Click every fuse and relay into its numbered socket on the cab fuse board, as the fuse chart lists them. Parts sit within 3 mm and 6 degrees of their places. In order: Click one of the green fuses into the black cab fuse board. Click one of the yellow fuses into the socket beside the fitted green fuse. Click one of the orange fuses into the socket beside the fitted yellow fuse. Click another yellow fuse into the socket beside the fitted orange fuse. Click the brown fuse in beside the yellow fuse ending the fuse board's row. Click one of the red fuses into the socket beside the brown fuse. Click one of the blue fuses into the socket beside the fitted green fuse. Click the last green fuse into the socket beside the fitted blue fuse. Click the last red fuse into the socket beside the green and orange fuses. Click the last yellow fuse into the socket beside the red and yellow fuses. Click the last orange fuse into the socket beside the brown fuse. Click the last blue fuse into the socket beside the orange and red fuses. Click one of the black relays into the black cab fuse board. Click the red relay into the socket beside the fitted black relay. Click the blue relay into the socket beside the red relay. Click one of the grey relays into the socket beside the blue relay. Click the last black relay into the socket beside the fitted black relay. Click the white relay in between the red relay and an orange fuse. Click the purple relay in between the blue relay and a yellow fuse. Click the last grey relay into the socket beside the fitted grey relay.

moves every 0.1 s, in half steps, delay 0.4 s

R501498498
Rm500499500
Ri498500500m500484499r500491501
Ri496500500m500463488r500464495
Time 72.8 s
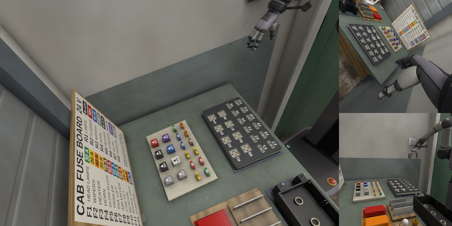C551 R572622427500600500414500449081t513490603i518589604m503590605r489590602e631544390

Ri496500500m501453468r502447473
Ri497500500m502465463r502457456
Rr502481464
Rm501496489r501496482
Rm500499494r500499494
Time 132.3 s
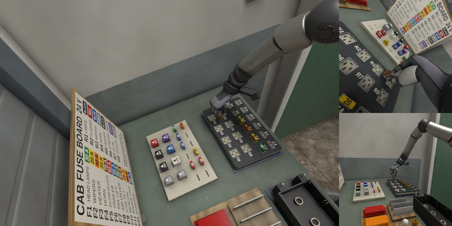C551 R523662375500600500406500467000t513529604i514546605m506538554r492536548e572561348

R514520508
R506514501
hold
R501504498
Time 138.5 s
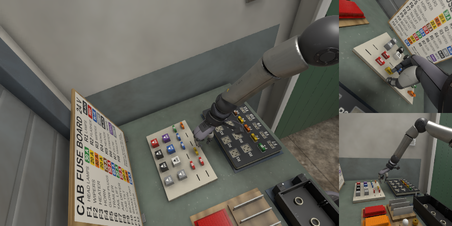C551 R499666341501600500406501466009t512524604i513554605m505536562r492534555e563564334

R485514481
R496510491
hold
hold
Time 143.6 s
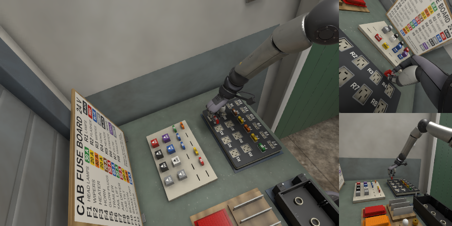C551 R518662371500600500406500467000t513531604i513548606m505537555r492536548e572561348

R539526550
R523526528503502499500
R511522513
R504514502
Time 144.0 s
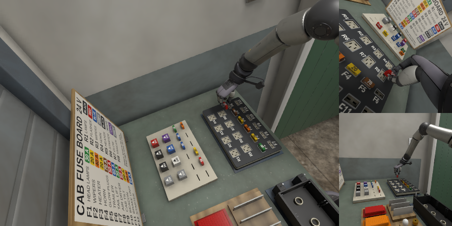C551 R530663388499600500405499467000t513531604i513548606m505537555r492536548e576565355

R501508498
R501504498500500500500
hold
hold
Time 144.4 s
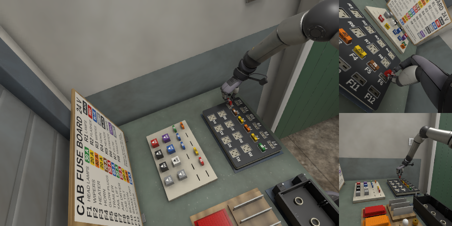C551 R535667395500600500405500468000t513531604i513548606m505537555r492536548e578569360

hold
hold
hold
R499498497
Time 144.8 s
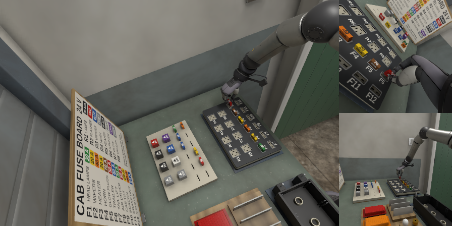C551 R535668395500600500405500468000t513531604i513548606m505537555r492536548e578570361

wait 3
R499500497500502500500
R500502496500504500500
R500506496
R502508496
R501512498500502500500
R503512499
hold
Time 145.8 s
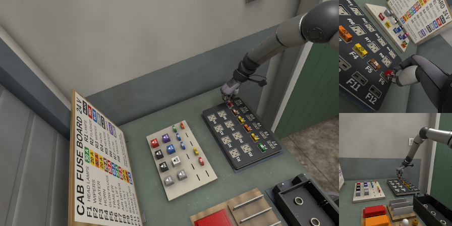C551 R535669395500600500405500469000t513531604i513548606m505537555r492536548e578570361

R501504498
hold
hold
hold
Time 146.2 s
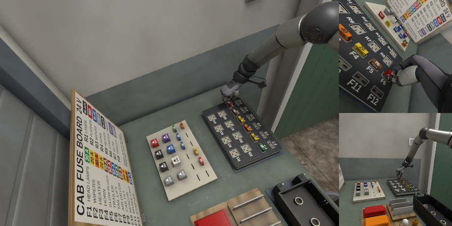C551 R535670395500600500405500470000t513531604i513548606m505537555r492536548e578571361

R501502498t502513496i503487495
R503506499t503521491i504479490
R503512499t503524489i504476487m500501499
R503516499t503524489i504475487r500500499
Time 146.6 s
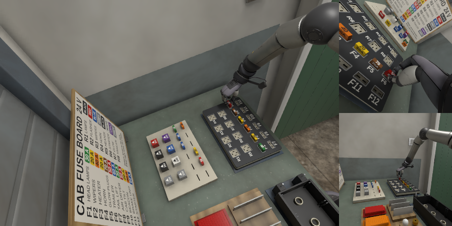C551 R535671395500600500405500470000t513531604i513548606m505537555r492536548e578571361

R501522498m500501499
R501522498m500500499
R503522499i505476488r500501499
hold
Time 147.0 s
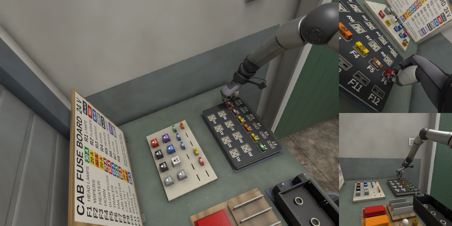C551 R535671395500600500404500470000t513532604i514547605m505537554r492536548e578572361

R500510500
R500496500
R501492498
R499492497
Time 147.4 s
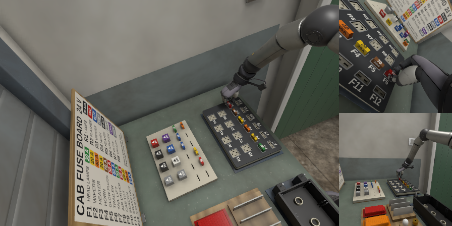C551 R535673395500600500405500470000t512532604i513547605m505538553r492536547e578574362

hold
hold
hold
Rt501513495i502487495
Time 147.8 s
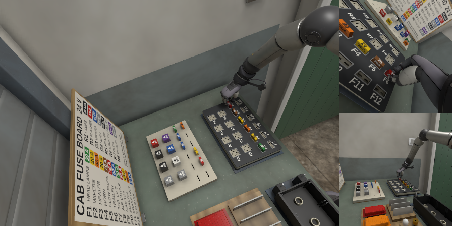C551 R535673395500600500404500470000t513532604i513547605m505538553r492537547e578574362

Rt500501500i500499500
R501488498t500499500i500501500
R501476498t500498500i500503500
R497468494t500497499i499504499
R489464487t500495499i499506499m500500502r500499502e497474485
R469468472i499505500m500499504r500499504e492478482
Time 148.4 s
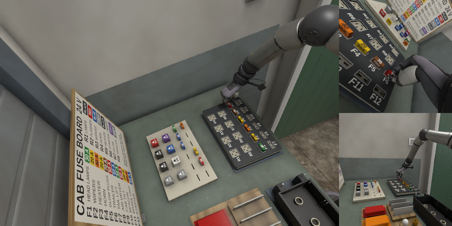C551 R535673395500600500405500470000t512530605i513547606m505538553r492537547e578573362

R450476458500498500500t500497500r500499504e485482476
R428484439m500498504r500499505e476490469
R412492423500496500500m500498504r500499504
R398496414500496500500m500499503r500499504
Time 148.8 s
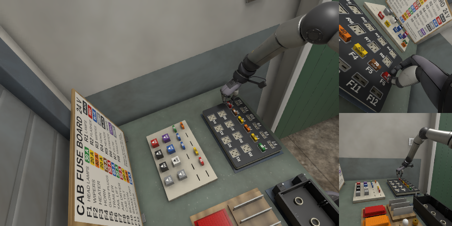C551 R534669395500600500405500470005t512527604i513552605m505538553r492536547e578570360

R392498409500496500500m500500502
R391498408500496500500
R390498405m500501501
R390498405500496500500m500501501e455532440
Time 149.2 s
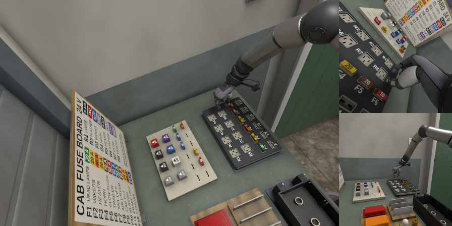C551 R525666387500600500405500469009t512524604i512555605m506535559r492535553e575568356

R391498408
R394498410501496503500m500501501
R398500414
R411504421501496503500m500501501
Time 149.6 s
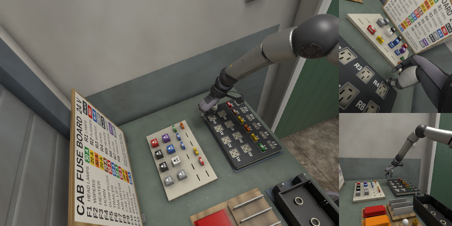C551 R507666373500600500405500467009t512524604i512555605m506535560r492534555e567570346

R427510434
R448514452
R469516470
R483514484
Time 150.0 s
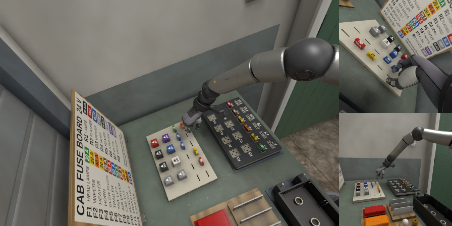C551 R490666359500600500406500466010t512524604i512555605m506536562r492534555e560577336

hold
R499504497
hold
R503500499500500500500
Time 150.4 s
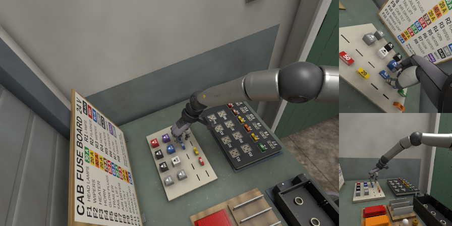C551 R480668350500600501407500464010t512524604i512555605m506537562r492534555e556586331

R503498499
hold
hold
hold
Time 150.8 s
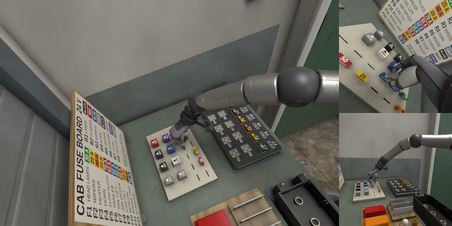C551 R479670350500600500407500464010t512524604i512555605m506537562r492534555e556588330

hold
hold
R504496500
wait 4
R503508499
R503518499
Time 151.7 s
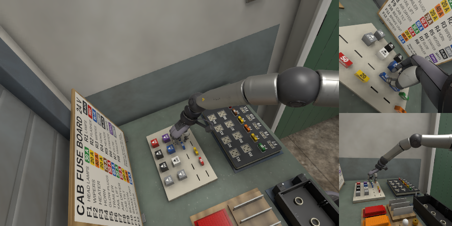C551 R479670350500600500407500464010t512524604i512555605m506537562r492534555e556588330

R503528499
R503530499t500504500i500496500
R501524498i500495500
R501516498t500504500i500495500
R503508499t500504500i501494500
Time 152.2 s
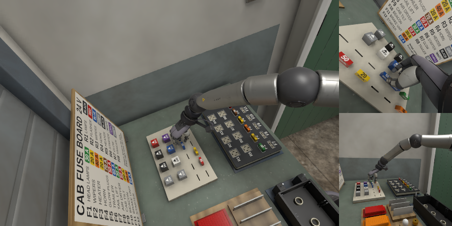C551 R479671350500600500407500464010t512524604i512555605m506537562r492534555e556589330

Rt500504500i501494500
R503500499t500504500i501494500
Rt500502500i500497499
Rt501506498i501493497m500500498r500500498
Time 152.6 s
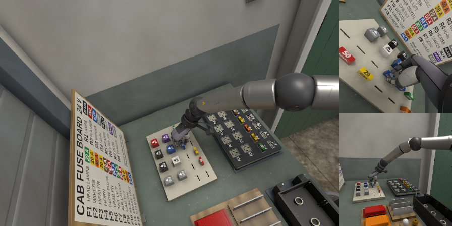C551 R479675350500600500407500464004t512527604i513551606m506537562r492534555e556593331

Ri501492496m500500497
Rt501508497i501494497r500500498
Ri501495497m500500497r500500498
Rt501507498r500500498
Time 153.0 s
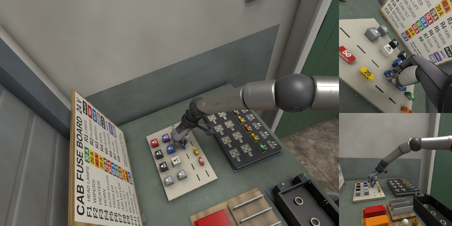C551 R479676350500600500407500464001t512529605i513548607m506537562r492534555e556594331

Rt501506498i501493497m500500497r500500498
hold
Rm500500497r500500498
hold
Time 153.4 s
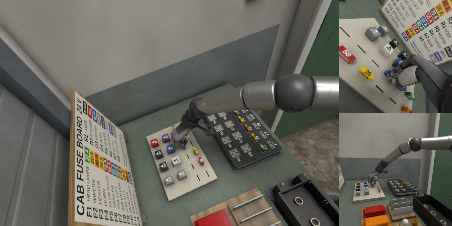C551 R479676350500600500407500464000t513530604i513547606m506537559r492534553e556594331

R504492497
R504484497i501494498r500501499
R503474499
R504464497
